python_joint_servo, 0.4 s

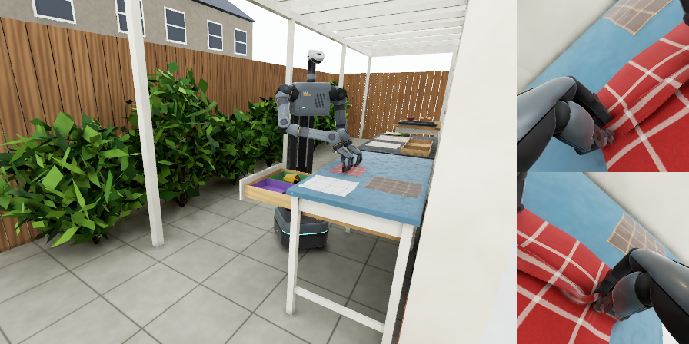R joints 37 15 -59 78 29 -49 18, 569 81 828, -1 -1 -100, 70 71 -1, 0, tips 15 39 125, 24 52 125, 6 52 126, -13 47 121. L joints -10 17 -34 107 -28 -84 81, 439 207 817, -1 1 -100, -70 -71 0, 5, tips 16 -35 123, 24 -58 125, 6 -55 125, -14 -59 121. Torso joints 741. Base. Camera 2114 -765 1297, -94 17 -29, 17 99 1
right.servo_j([0.645, 0.266, -1.031, 1.358, 0.499, -0.857, 0.322])
right.gripper.move(0.000)
right.move_thumb(0.015, 0.039, 0.125)
right.move_index(0.024, 0.052, 0.125)
right.move_middle(0.006, 0.052, 0.126)
right.move_ring(-0.013, 0.047, 0.121)
left.servo_j([-0.166, 0.298, -0.602, 1.872, -0.484, -1.467, 1.422])
left.gripper.move(0.005)
left.move_thumb(0.016, -0.035, 0.123)
left.move_index(0.024, -0.058, 0.125)
left.move_middle(0.006, -0.055, 0.125)
left.move_ring(-0.014, -0.059, 0.121)
torso.move(0.741)
base.move(0.000, 0.000, 0.000)

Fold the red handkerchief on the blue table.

right.servo_j([0.646, 0.266, -1.032, 1.357, 0.500, -0.857, 0.321])
right.move_thumb(0.019, 0.064, 0.115)
right.move_index(0.023, 0.039, 0.120)
right.move_middle(0.006, 0.043, 0.122)
left.servo_j([-0.166, 0.300, -0.601, 1.872, -0.485, -1.467, 1.421])
left.gripper.move(0.000)
left.move_thumb(0.016, -0.041, 0.124)
left.move_index(0.023, -0.049, 0.125)
left.move_middle(0.006, -0.047, 0.125)
left.move_ring(-0.013, -0.052, 0.121)
